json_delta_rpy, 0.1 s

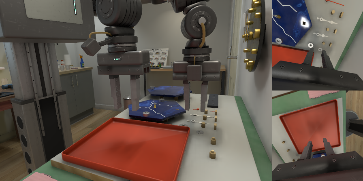R 495 -86 115, 0 0 -100, -99 -17 0, 37. L 612 61 84, 0 0 -100, 99 17 0, 28. Base. Camera 737 -382 234, -57 79 -22, 82 57 -5

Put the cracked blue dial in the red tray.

{"right": {"position": {"x": -1.7, "y": 6.7, "z": -2.2}}, "left": {"position": {"x": -18.3, "y": 14.0, "z": 0.4}, "grip": 0.28}}
